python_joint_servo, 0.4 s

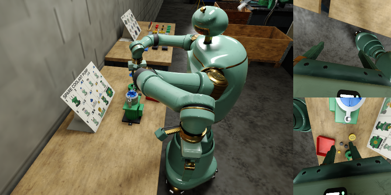R joints 91 25 -79 104 -137 123 111, 450 -77 225, 0 -1 -100, 97 25 0, 42. L joints 111 14 68 109 25 129 5, 205 580 360, 0 0 -100, 0 -100 0, 110. Torso joints 318. Base. Camera 299 899 853, 7 -78 -63, -99 -10 2
right.servo_j([1.597, 0.439, -1.387, 1.817, -2.384, 2.152, 1.930])
right.gripper.move(0.042)
left.servo_j([1.933, 0.245, 1.186, 1.911, 0.432, 2.258, 0.092])
left.gripper.move(0.110)
torso.move(0.318)
base.move(0.000, 0.000, 0.000)

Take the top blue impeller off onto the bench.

right.servo_j([1.659, 0.120, -1.360, 1.521, -2.413, 2.210, 2.145])
left.servo_j([1.935, 0.245, 1.185, 1.911, 0.430, 2.258, 0.092])
